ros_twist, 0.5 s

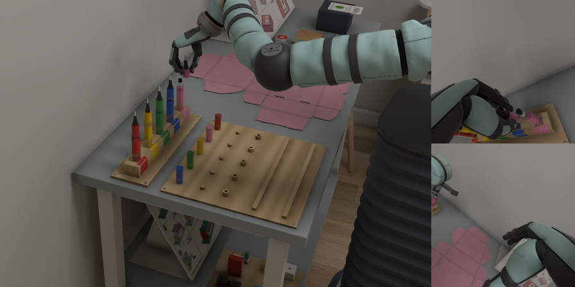R 420 -158 423, 0 0 -100, 100 0 0, 81, tips 13 -10 103, 18 89 104, 3 90 105. L 633 161 149, -1 0 -100, -80 -60 1, 10, tips 12 -26 104, 20 -49 105, 5 -50 105. Base. Camera -19 1213 765, 39 -73 -56, -87 -50 5

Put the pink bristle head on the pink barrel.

right_twist: {linear: {x: 0.000, y: 0.000, z: 0.000}, angular: {x: 0.00, y: 0.00, z: 0.00}}
right_gripper: {position: 0.081}
right_thumb: {thumb_x: 0.000, thumb_y: 0.000, thumb_z: 0.000}
right_index: {index_x: 0.000, index_y: 0.000, index_z: 0.000}
right_middle: {middle_x: 0.000, middle_y: 0.000, middle_z: 0.000}
left_twist: {linear: {x: 0.025, y: 0.004, z: -0.008}, angular: {x: 0.00, y: 0.00, z: 0.03}}
left_gripper: {position: 0.000}
left_thumb: {thumb_x: 0.000, thumb_y: 0.000, thumb_z: 0.000}
left_index: {index_x: 0.000, index_y: 0.000, index_z: 0.000}
left_middle: {middle_x: 0.000, middle_y: 0.000, middle_z: 0.000}
cmd_vel: {linear: {x: 0.000, y: 0.000}, angular: {z: 0.000}}
